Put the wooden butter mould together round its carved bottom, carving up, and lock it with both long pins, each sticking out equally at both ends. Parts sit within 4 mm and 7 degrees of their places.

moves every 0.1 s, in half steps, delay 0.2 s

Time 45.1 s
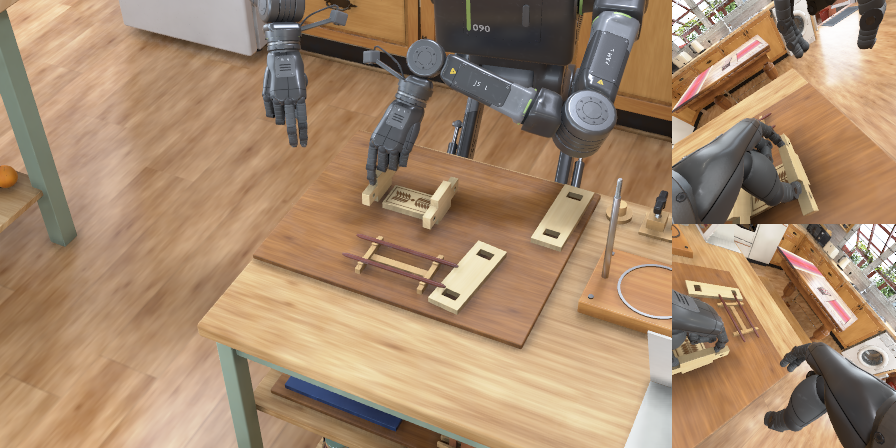C541 R464766626500600500502500400070t515504625i524589626m507589625r490540566l479539560e435729723 L501792624486599506548501588036t515488625i515419625m506455565r490458557l478459552e592767619

L507506499m500499499r499500499
Li501507500l500500499
L504498500t500493500i501506500
Lt500494500m500500501r500500501l500501500
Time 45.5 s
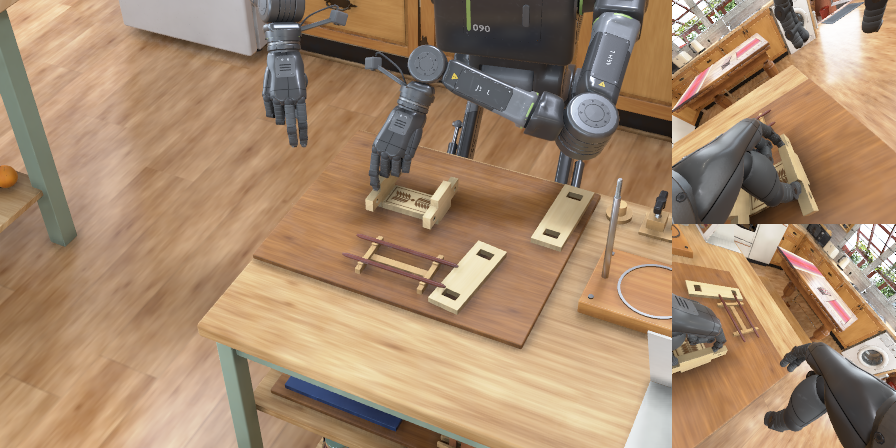C541 R464766626500600500502500400070t515504625i524589626m507589625r490540566l479539560e435729723 L503795624488599506548501588036t515488624i515419625m506456565r490458558l479459553e594769619

Ll501501501
hold
Lt501492500i501508500
Lr500500499l500499500
Lt500496500i500504500
Lt499500500i499500500r499500500l500501500
Lt500501500i500499500r500500501l500501500
Lt500502500i500498500
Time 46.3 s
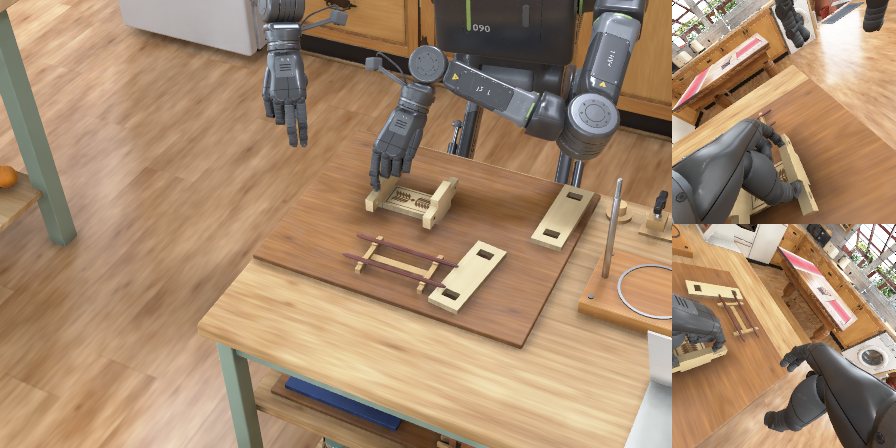C541 R464766626500600500502500400070t515504625i524589626m507589625r490540566l479539560e435729723 L503795624488599506548501588036t515488625i515419626m506455566r490458558l478459553e594769619

Lt500502500i500498500
Lt500503500i500497500
Lt500507500i500493500m500501503r500500502l501500502
Lm500501505l500500503
Lm500500506l500500503
Lm500500505r500500502l500500503
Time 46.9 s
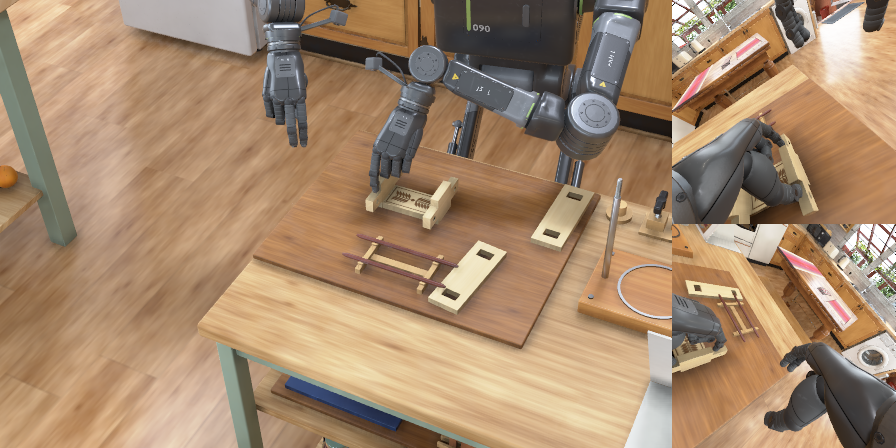C541 R464766626500600500502500400070t515504625i524589626m507589625r490540566l479539560e435729723 L503795624488599506548501588043t515493625i515413626m506456567r490458560l478460554e594769619

hold
Lr500500502
Lm500500501r500500502l501500501
Ll501500501
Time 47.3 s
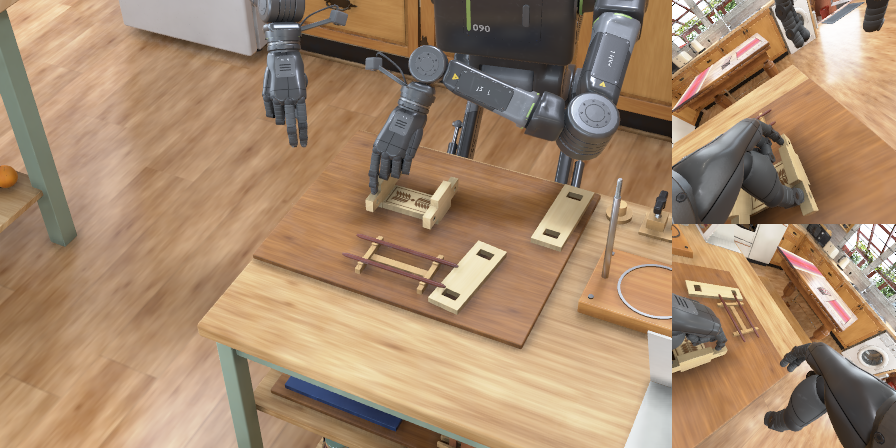C541 R464766626500600500502500400070t515504625i524589626m507589625r490540566l479539560e435729723 L503795624488599506548501588049t515497625i515410626m506456573r490458563l478460558e594769619

Lr500500502
R504498500t500501500 L502496501r500501501l500500501
R516502489500496500500t500504500i500498500m500498500 L502480501r500501501l500501501
R531506474500488500500t500501500i500499500m500499500 L506460501r500501501
R554514452500480500500t500503500i500498500m500498500 L523444497498502499500e506468487
R572520436499474502500t500499500i500501500m500501500 L542442494499504497500e526450475
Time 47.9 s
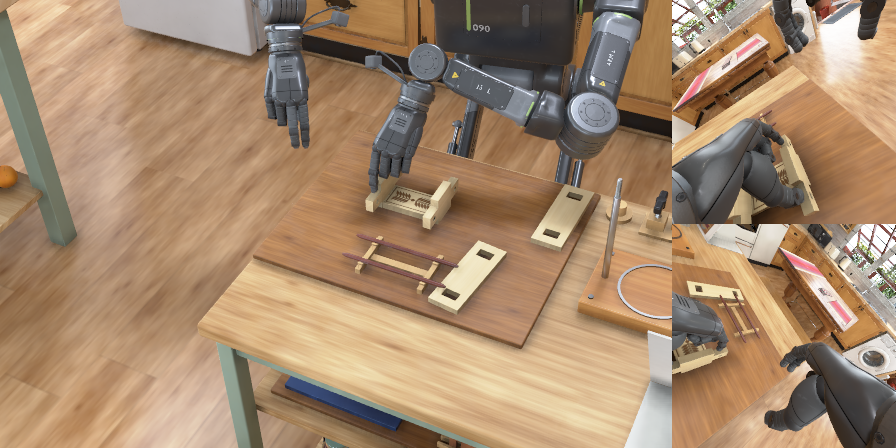C541 R466767625500600500504500400067t515506625i524588626m507588625r490540566l479539560e435729722 L503793624488599506548501588049t515497625i515410626m506456574r490459565l478461559e594768619

R583526425499470502500 L571458488498506495500e558450468
R586526424500468500500i500501500 L593478486496510494500e580472472
R585526426500468500500 L605492485496510494500e595492478
R583526425500468500500 L605496485497510492500
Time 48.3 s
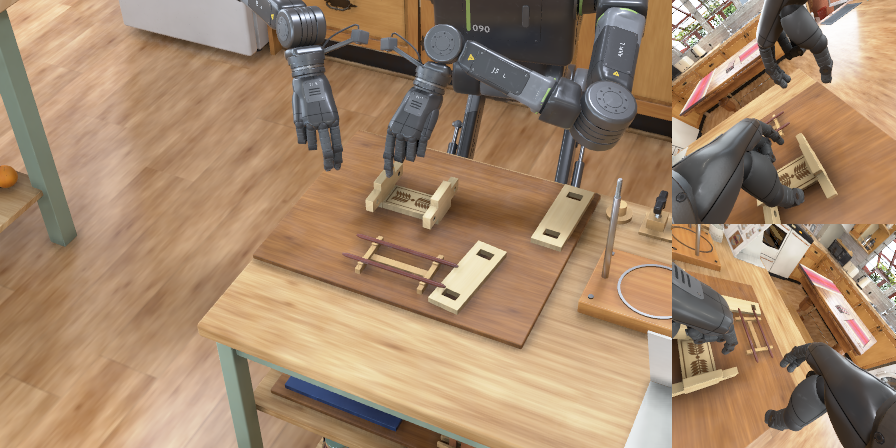C541 R477771614499600500520500402067t515506625i524588626m507588625r490540566l479539560e438726707 L510784622489599505550501587049t515497625i515410626m506456574r490460566l478461560e599760614

R583524425498468499500 L605496485497510492500
R583526425498470499500e549516408 L604496487497512492500
R585526426498470499500e559516406 L605496485497512492500
R586526424497468501500e567522407 L600494485497510492500
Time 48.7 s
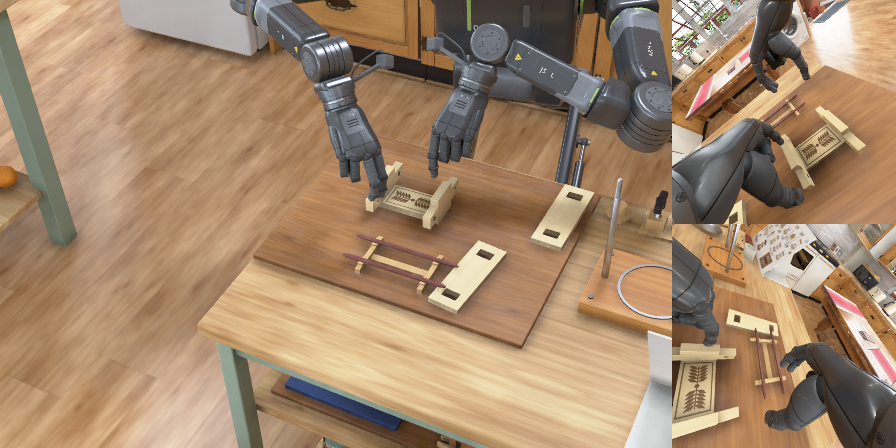C541 R496777596500600501543501410068t515506625i524588626m507589625r490540566l479539560e446727688 L534783618495600503556501583049t515497625i515410626m506456574r490460566l478461560e618759611

R584524423497468501500e574530410 L582496488496508494500
R583526425498468499500e585534411 L560496493
R581528424500470500500e596542416 L531498498499502497500
R579526425500470500500e609544421
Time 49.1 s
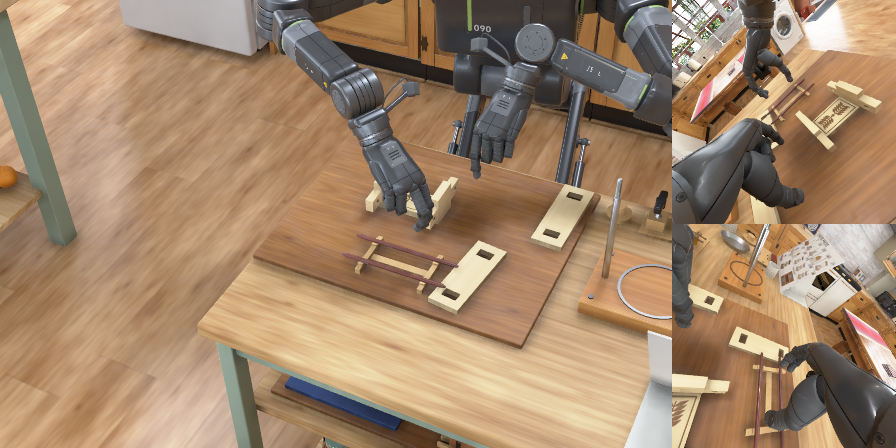C541 R513783581499600500562501422068t515506625i524588626m507589625r490540566l479539560e458731669 L552782615499600500562500579049t515497625i515410626m506456574r490460566l478461560e638759612

R575526428498472499500e617542427
R568528434497474501500
R548532456497480501500
R526538481
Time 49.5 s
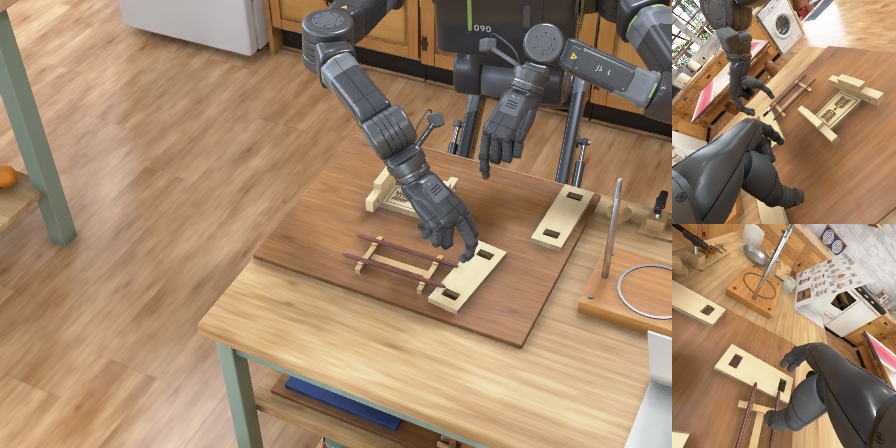C541 R527788567500600501575501434068t515506625i524588626m507589625r490540566l479539560e480739653 L555783615500600500562500578049t515497625i515410626m506456574r490460566l478461560e642758613

R503530497
R497514501
hold
L500498500
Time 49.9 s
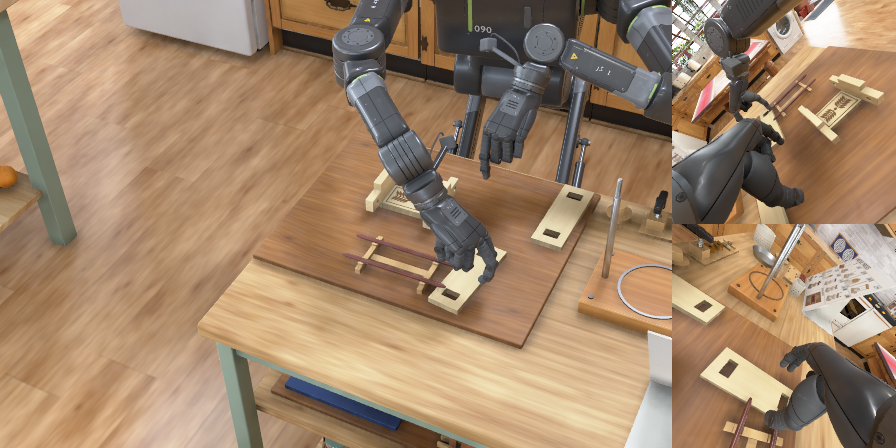C541 R534796561499600500581501441068t515506625i524588626m507589625r490540566l479539560e493745648 L555782615500600500562500578049t515497625i515410626m506456574r490460566l478461560e642758613

hold
hold
hold
hold
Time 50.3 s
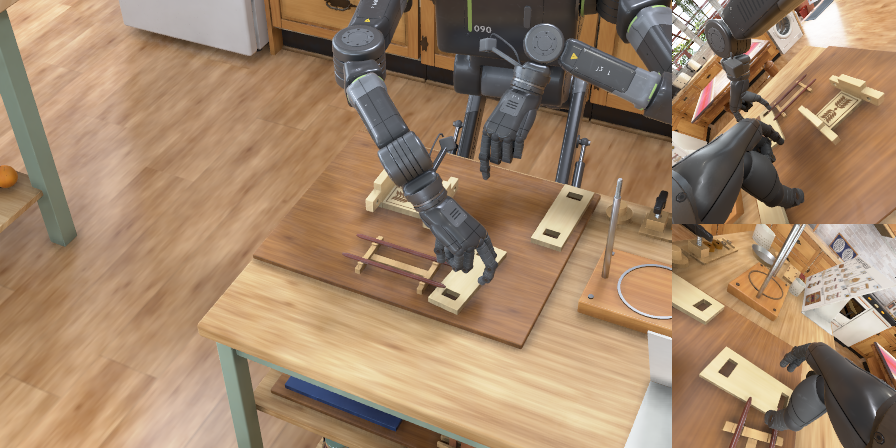C541 R533796561499600500581501441068t515506625i524588626m507589625r490540566l479539560e493745648 L555782615500600500562500578049t515497625i515410626m506456574r490460566l478461560e642758613

hold
R496496505 L498498504
L496498505
hold
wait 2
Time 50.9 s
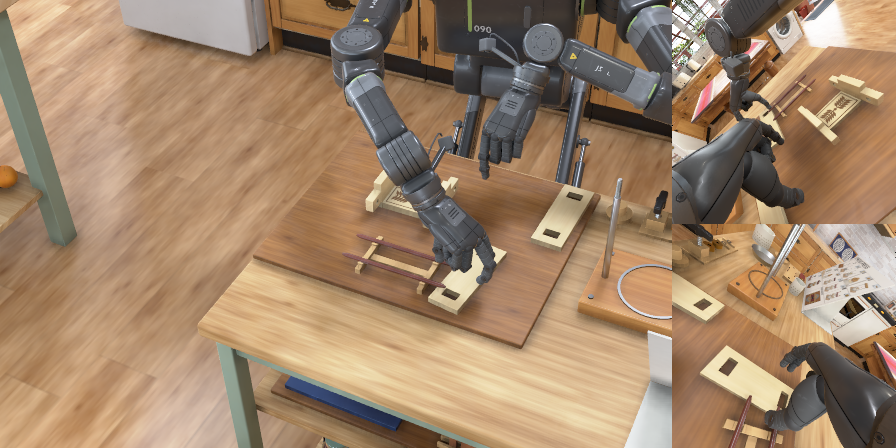C541 R533796561499600500581501441068t515506625i524588626m507589625r490540566l479539560e493745648 L554783615500600500562500578049t515497625i515410626m506456574r490460566l478461560e642758613

R498508504
R498522504
R498536505
R498538504
R498534504
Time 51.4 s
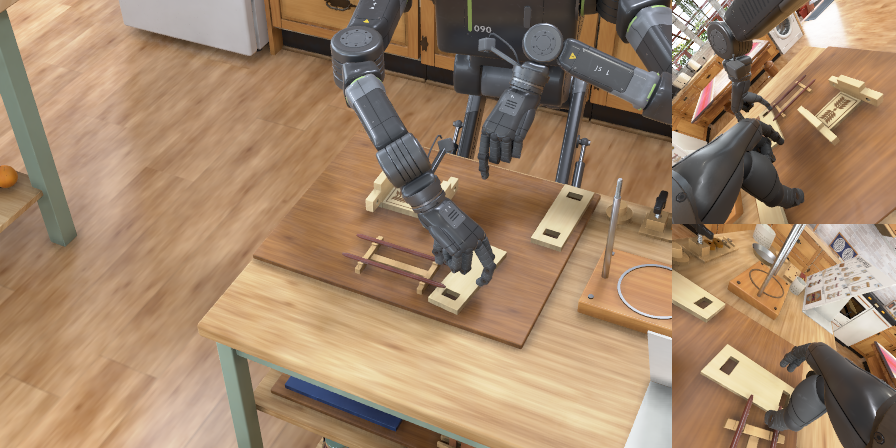C541 R533798561499600500581501441068t515506625i524588626m507589625r490540566l479539560e493746648 L554782615500600500562500578049t515497625i515410626m506456574r490460566l478461560e642758613

R498524504
R500512504
hold
hold
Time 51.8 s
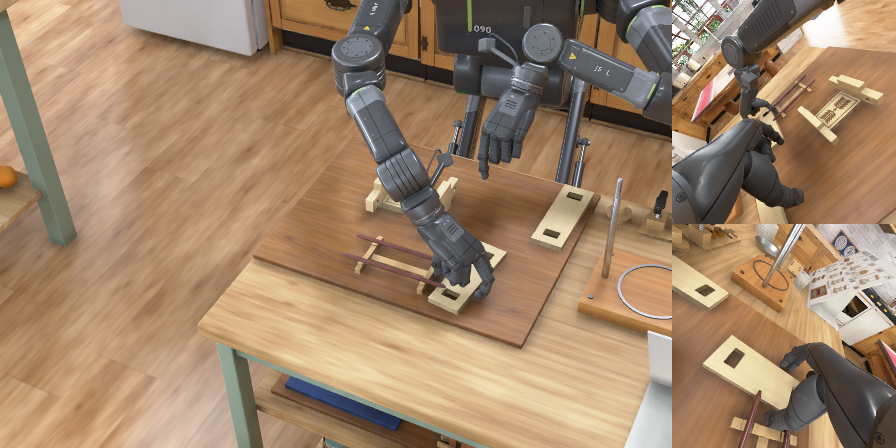C541 R533805561499600500581501441068t515506625i524588626m507589625r490540566l479539560e493750648 L554783615500600500562500578049t515497625i515410626m506456574r490460566l478461560e642758613

Rt500502500i500498500m500497500
Rt500504500i500496500m500495500
Ri500496500
Rt500504500i500496500m500495500
Rt500504500i500495500m500495500
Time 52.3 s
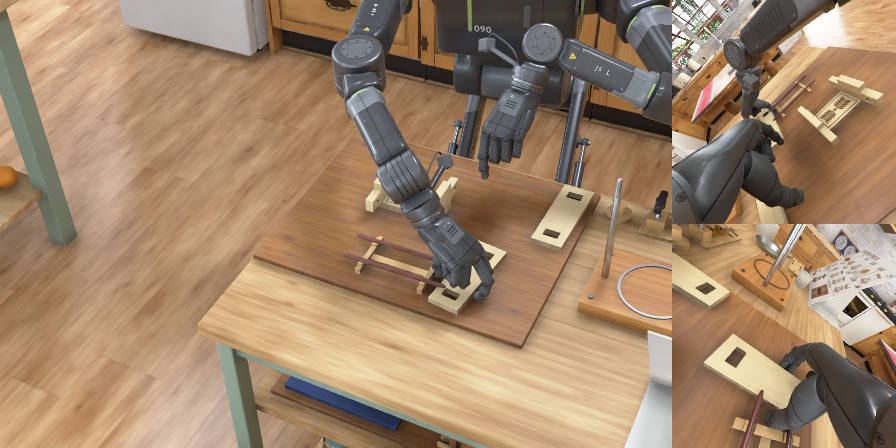C541 R533806561499600500581501441066t515506625i524587626m507587625r490540566l479539560e493751648 L554782615500600500562500578049t515497625i515410626m506456574r490460566l478461560e642758613

hold
Rt500503500i500498500
Rt501516498i499494499m500493498r500501498l500501498
Rt502527495i499488498m499488497r500500497l501500497
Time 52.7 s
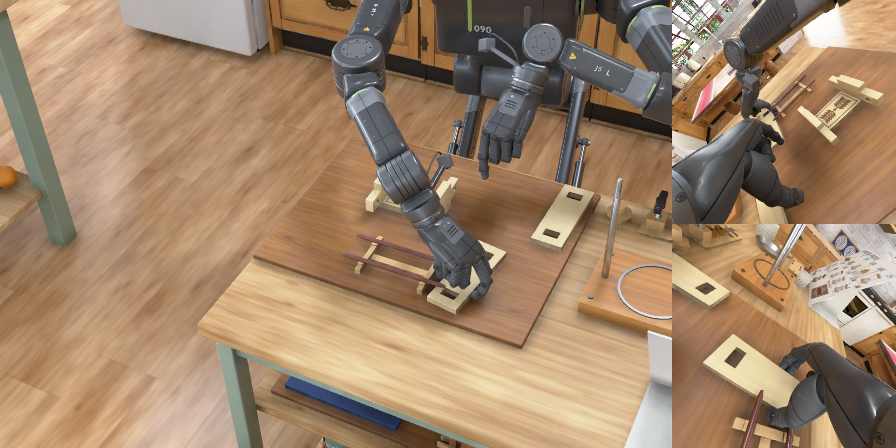C541 R533806561499600500581501441056t515511625i524581626m507581625r490540566l479539559e493751648 L554782615500600500562500578049t515497625i515410626m506456574r490460566l478461560e642758613

Rt502527495m499488497l501500497
Rt501524496i499487499m499487498r500500497l501500497
Rt500518497i499490499m500490498r500500497
Rt500514499i500492500m500492499l500500498
Rt500511499i500494500m500494499r500500497l500500498
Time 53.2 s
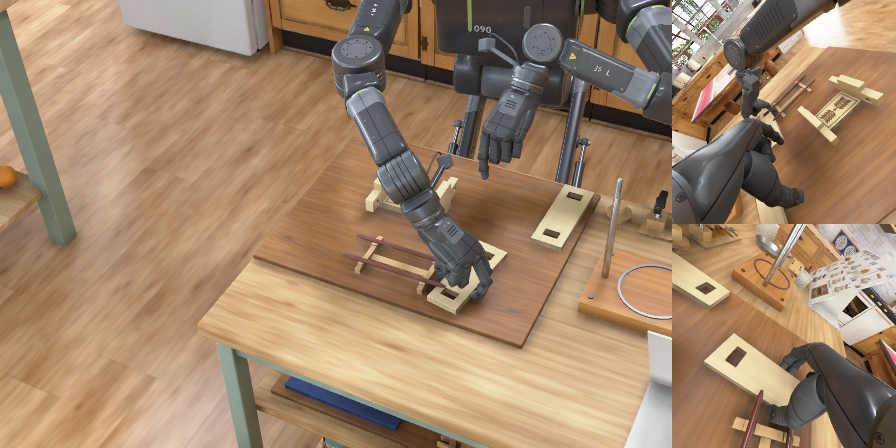C541 R533806561499600500581501441053t515513624i524581625m506581625r490540563l479539556e493751648 L554782615500600500562500578049t515497625i515410626m506456574r490460566l478461560e642758613

Rt500508499i500495500m500495499l500501498
Rt500508499i500496499r500501497l500501498
R502498501t500507499m500496499
R511498496t500509500r500501499l500501499
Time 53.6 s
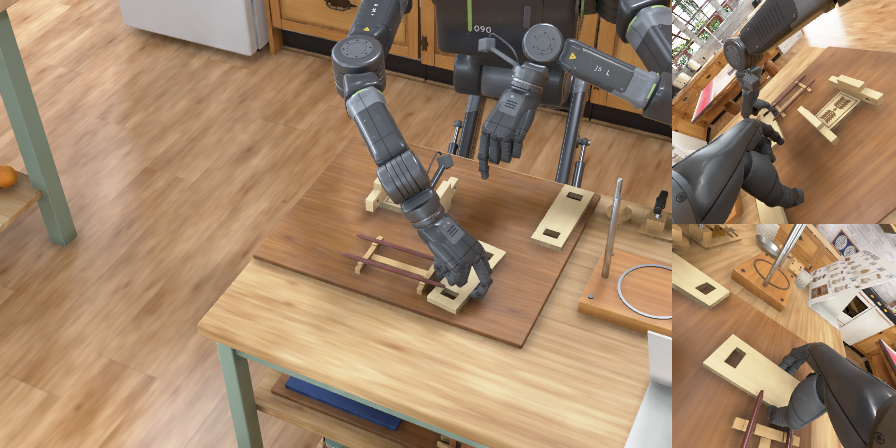C541 R533806561499600500581501441054t515512624i524581626m506580625r490540559l479540553e493751648 L554782615500600500562500578049t515497625i515410626m506456574r490460566l478461560e642758613

R518496493t500511499m500495499r500502499
R524494491t501512499i499496500l500501499
R521486492t501512499i499495500r500501499
R515470496r500501499
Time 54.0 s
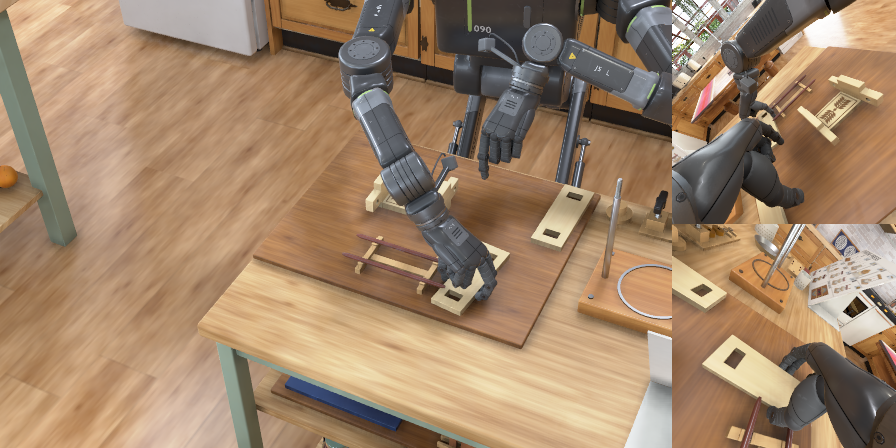C541 R535806560499600500581501441054t515511624i524580625m506580625r490542557l478541552e496751647 L554782615500600500562500578049t515497625i515410626m506456574r490460566l478461560e642758613

R507456499t501511499
R504452502
R501462503
Ri500495500
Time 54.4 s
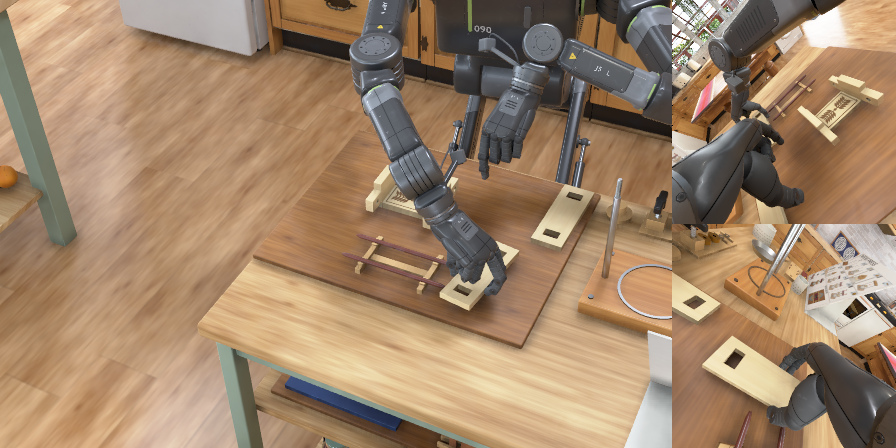C541 R538801558499600500581501441054t515512624i524581625m507580625r490543556l478542551e501748646 L554782615500600500562500578049t515497625i515410626m506456574r490460566l478461560e642758613

Rt500510500
hold
Rt500510499
Rt501512499
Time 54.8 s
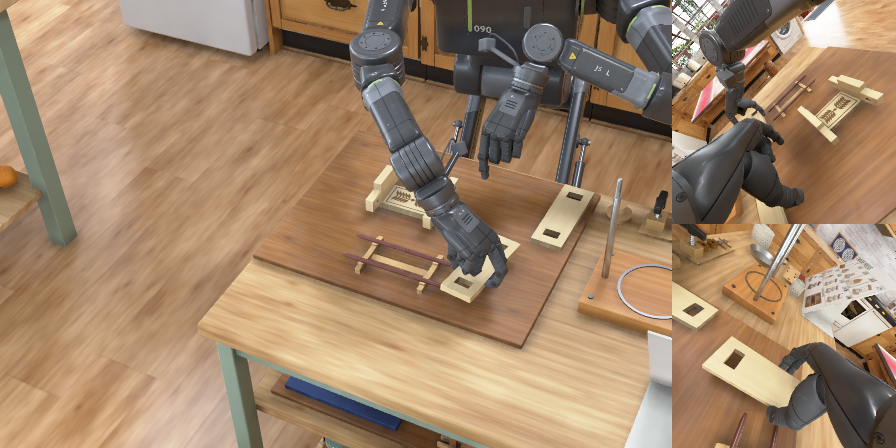C541 R538797558499600500581501441054t515511625i524580626m507580625r490543556l478542551e502746646 L554783615500600500562500578049t515497625i515410626m506456574r490460566l478461560e642758613

Rm500494499
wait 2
Lm500500501
Lt500503500i502495500m500499512
Lt500509500i505490500m499490532
Lt500513499i506487499m499462546
Lt501511498i506493499m501441537
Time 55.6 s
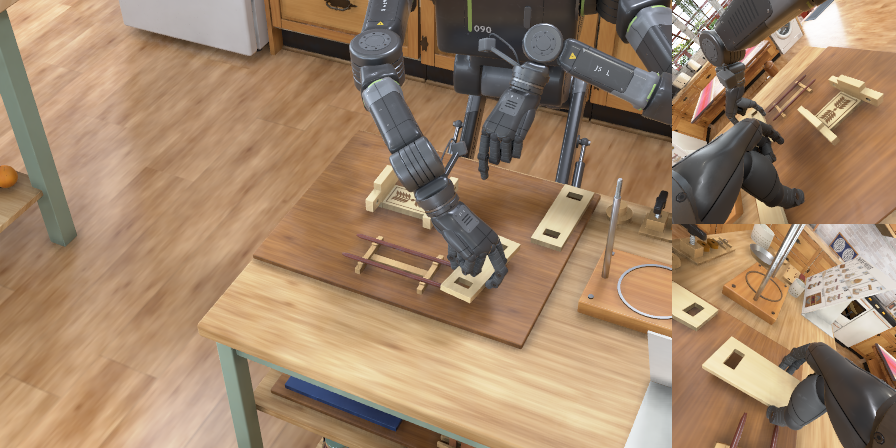C541 R538797558499600500581501441054t515512625i524581626m507580625r490543556l478542551e501746646 L554782615500600500562500578050t515498625i515408626m506457577r490460566l478461560e642758613

Li504495499m501456518
Lt500503499m501475502
Lm500489499
hold
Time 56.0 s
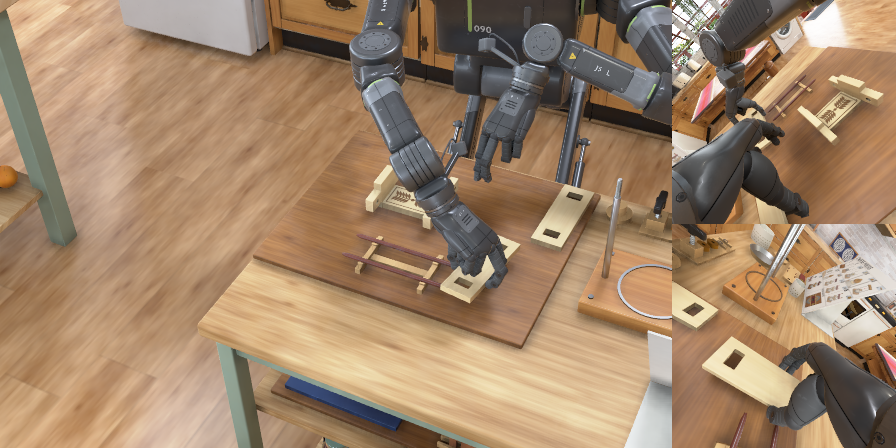C541 R538797558499600500581501441054t515512625i524581626m507580625r490543556l478542551e501746646 L554782615500600500562500578096t515511623i523395625m506402626r490460566l478461560e642758613

R496494505498500499500
R487490510492502499500e457492509
R474484519486506498500e412488522
R463478530480512496500e383484538
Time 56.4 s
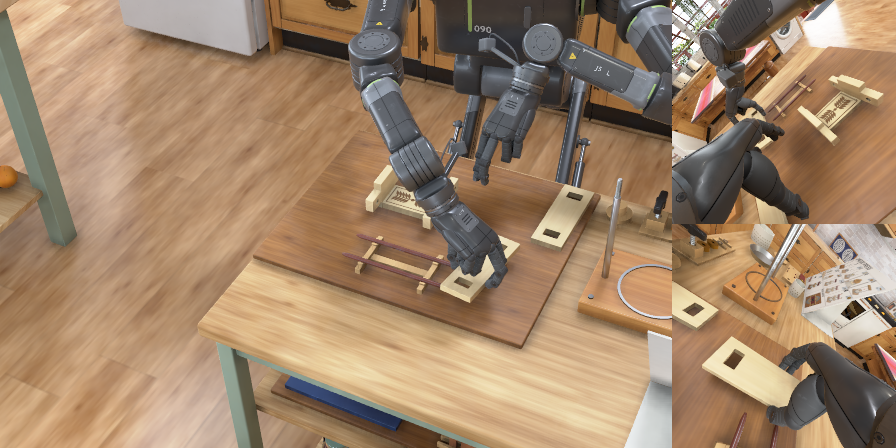C541 R538796558499600499581500441054t515512625i524581626m507580625r490543556l478542551e501746646 L554783615500600500562500578096t515512623i523394624m506394625r490460566l478461560e642758613

R453476536474514495500
R448472538469516495500
R447470542467516494500 L499494502t500492502i500503501m500503500
R446470544467518494500 L492484494504498502500t500487501i500508501m500509500
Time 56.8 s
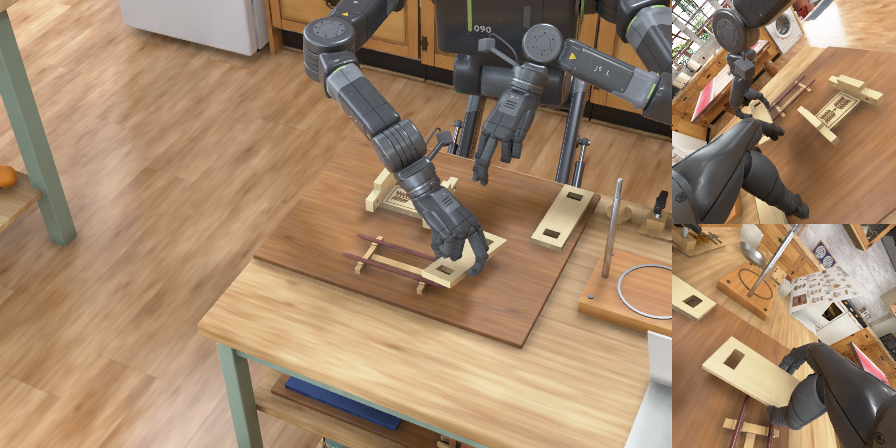C541 R530793563501599484576489435054t515512625i524581626m507580625r490543556l478542551e480743653 L554783615500600500562500578096t515512623i523394624m506394625r490460566l478461560e642758613

R446470544467518494500e423464567 L479468484509494504500t500484501i500513501m500513500
R448472543467518494500e431478568 L461446470516486507500t500488500i501512500m500512500
R448472543467516494500 L447430457523482508500t500488500i501511500m500512500
R448474543467516494500 L436426448526478509500t500488500i500511500m500512500
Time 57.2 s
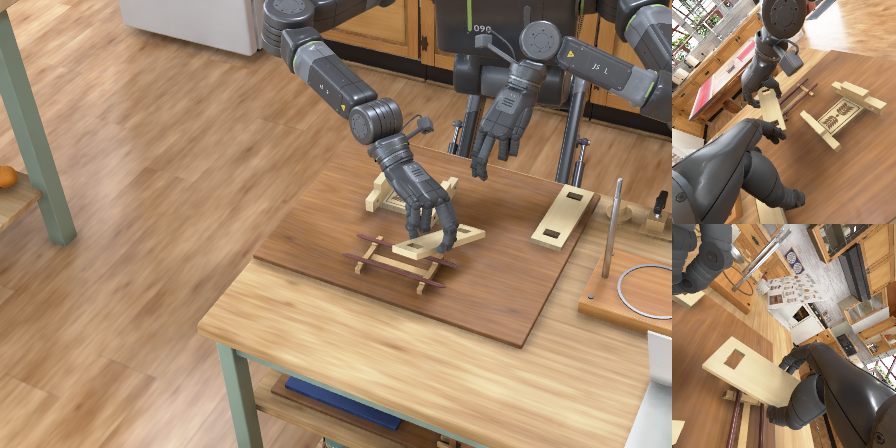C541 R520788569500593464568473431054t515512625i524581626m507580625r490543556l478542551e461737667 L552780614499600503561498579082t515500624i523403626m506402625r490460566l478461560e640757612

R446472539467518496500 L431434443528476510500t500488500i500512500m500512500
R444472539465520495500 L428452444527476512500t500489500i500511500m500512500
R444470539465520495500 L429468443527476512500t500491500i500512500m500512500
R444472539465518495500 L429486443529474513500t501500500i500502500m500501500
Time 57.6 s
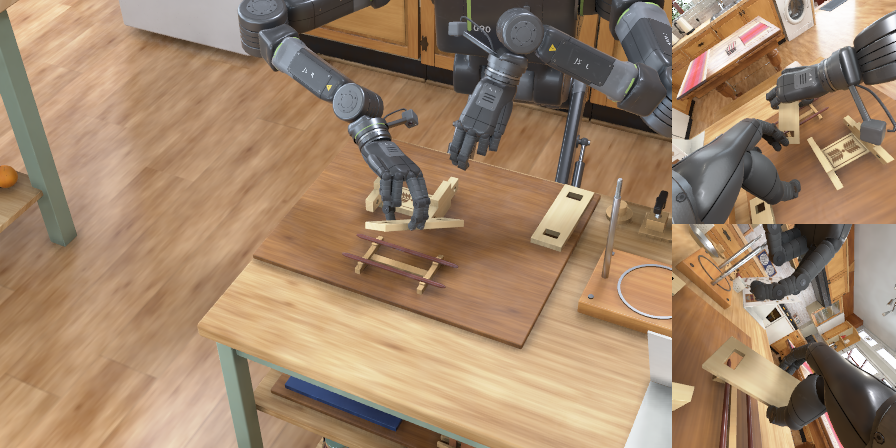C541 R508781577497581442557453432054t515512625i524581626m507580625r490543556l478542551e448745681 L538765603490597522548485587049t515484624i524420626m506419625r490460566l478461560e627751610

R447472536466518498500 L430496441529474513500t501489498i499507499m500505499r500500498l501499498e435490504
R447474536466518498500 L430504441529474513500t500498500i500504500m500504500r500500501l501500500
R452474536469518497500 L432506442527474512500t500497500m500504500r500500501
R461480529475514498500 L432508442527474512500t500497500i500502500m500502500r500500501
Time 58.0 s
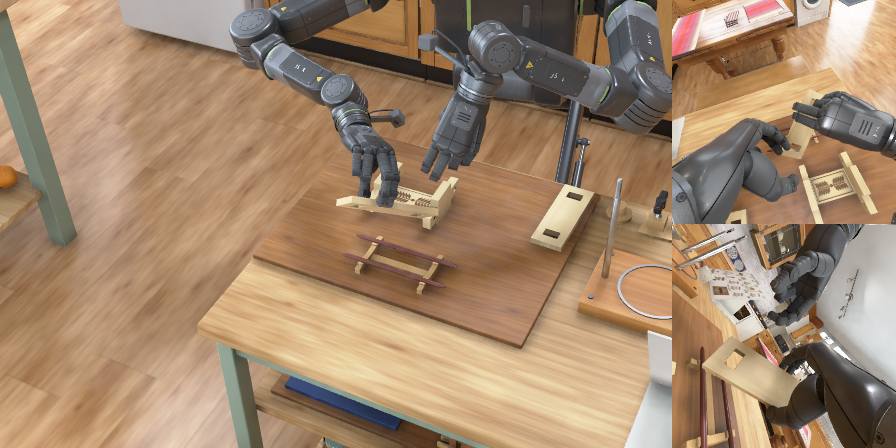C541 R498776583492568427548438438054t515512625i524580626m507580625r490543556l478542551e442761696 L525762593479590537536472589037t515478624i524427625m506425625r490460565l479461559e613748610

R474484519481510498500e502530531 L435510445527476512500t501484496i499508498m500506498r500500497l500500498
R488490508489506500500 L449510456522480510500t500501500i500499500m500501500r500501500l500499500
R498494504496502500500 L467508470515486506500i500498500r500500501
L485502485507492505500l500500501
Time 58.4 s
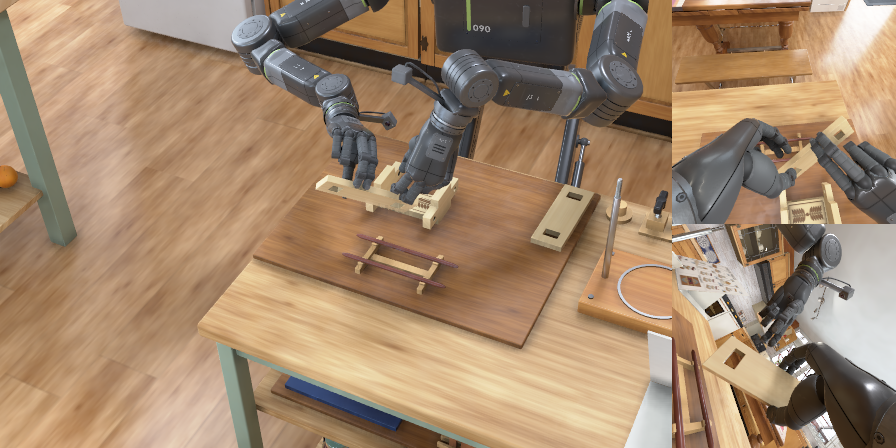C541 R489772588485554417541427446054t515512625i524580626m507580625r490543556l478542551e442770707 L510764582465579550524456586023t516470623i523433625m506431624r490460565l479461559e598746613

L496498494501496503500
hold
R502498501 L504498502
hold
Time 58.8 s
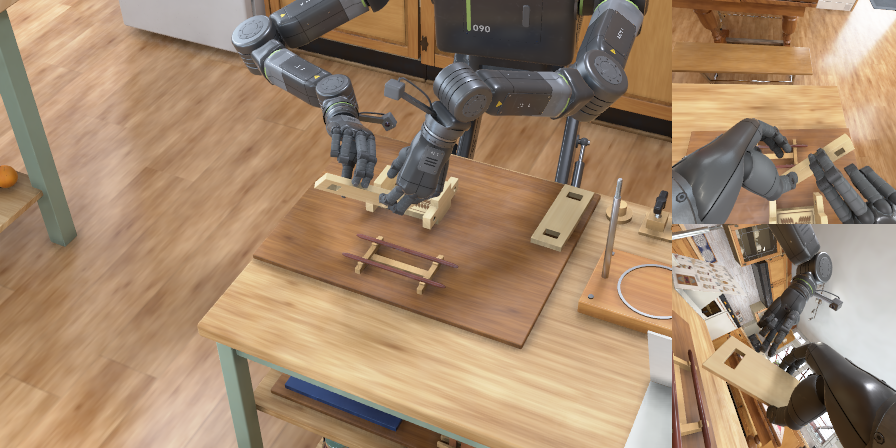C541 R489772589485552416540426447054t515512625i524580626m507580625r490543556l478542551e442771707 L505765578459574553520450584029t515475624i523431625m506431625r490460566l479461559e592744615

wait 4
R504496500
R506498501 L506496501
hold
R504498502
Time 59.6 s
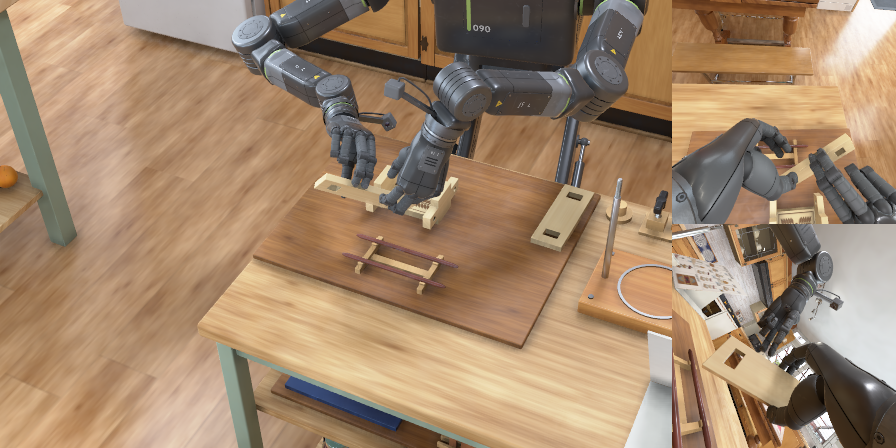C541 R489772589485552416540426447054t515512625i524580626m507580625r490543556l478542551e442771707 L505765578459575553519451585029t515475624i523431625m506431625r490460566l479461559e592744615

hold
hold
Rt501511499m499495500 L495508511
L487520519501500498500t500498500i500501500m500502500
L482530525t500497500m500501500
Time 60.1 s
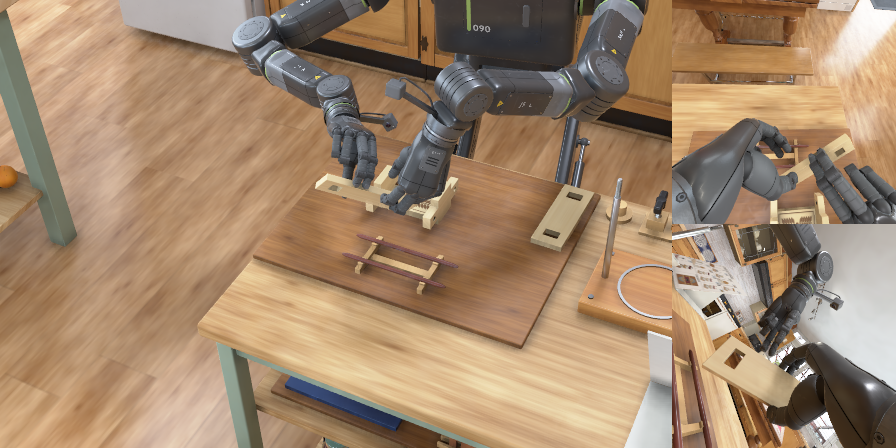C541 R489772589485552416540426447054t515512625i524580626m507580625r490543556l478542551e442771707 L505765578459575553519451585029t515475624i523431625m506431625r490460566l479461559e593744615

L482530527t501487497i500505499m500505498r500500498l500500498
Rt501510499 L485528524t500498500i500502500m500502500r500500499l501500500
L489520519t500493498i500503499m500504499r500500499l500500499
L497512512t499505502i500499501m500499502r500500501l500500501
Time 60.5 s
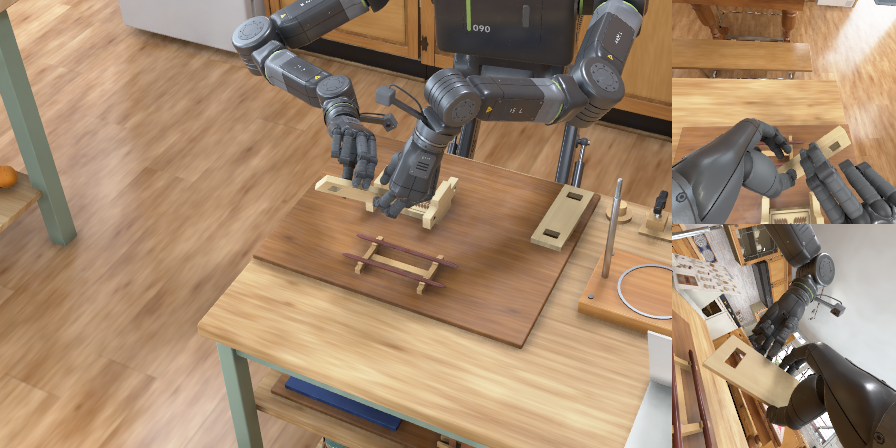C541 R489772589485552416540426447054t515512625i524581626m506580626r490543556l478542551e442771707 L502770582460575553519450584023t516471624i523433625m506433624r490460566l479461559e591748615

Rm500496499 Lt500497500i500501500m500501500
Rt500509499 Lt501490497i499505499m500504498r500500497l500499498
Ri499496499 Lt500500501i500501500m500502500r500500501l500500501
Lt499500501i501505501m500503501r500500501
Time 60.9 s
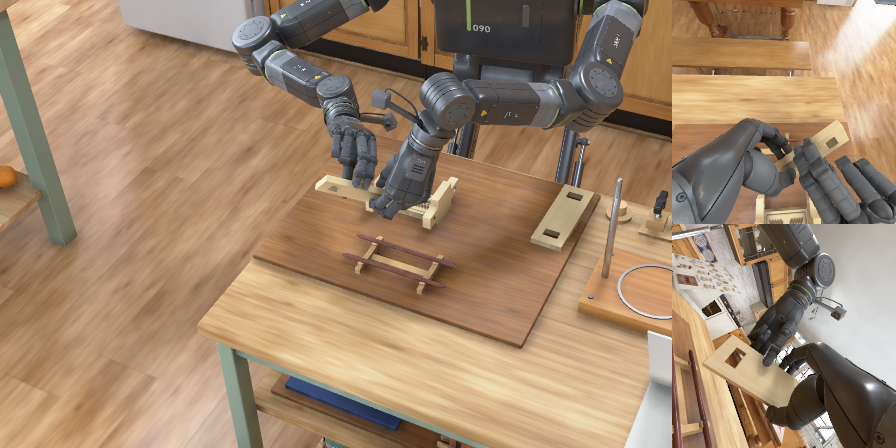C541 R489772589485552416540426447054t515511624i524580626m506580626r490543556l478542551e442771707 L500773585460575553519450585020t515469624i523434625m506435625r490460566l478461559e591750616

Lt499507502i501501501m500497502
Li500504500
Lt500496499m500502499l501500500
Lt502482495i499507498m500510497r500500498l501500498
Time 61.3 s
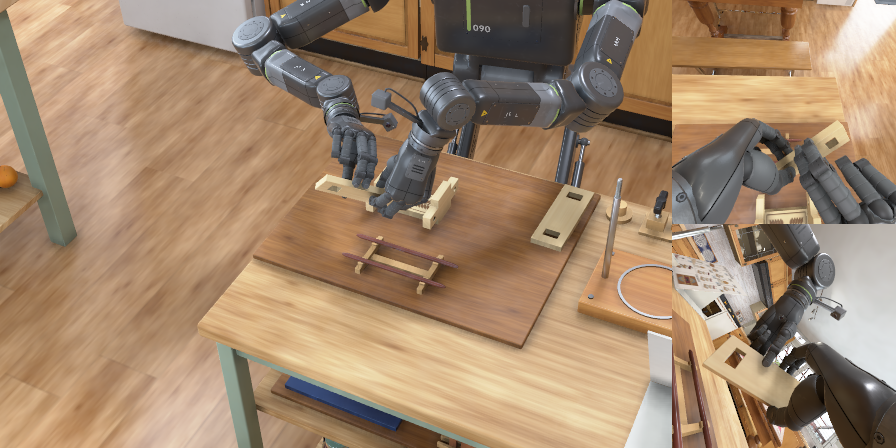C541 R489772588485552416540426447054t515511624i523580625m506580625r490543556l478542551e442771707 L500773584460575553519450585014t515467624i524439625m506438625r490460566l478461560e591750616

Lt500495500i500503500m500505500r499500500l501500500
Rt500511499 Lt500504501i500499500m500500501
Lt501492497i499505498m500503498r500500499l500500499
Lt502479491i498510496m500508495r501500497l500500497
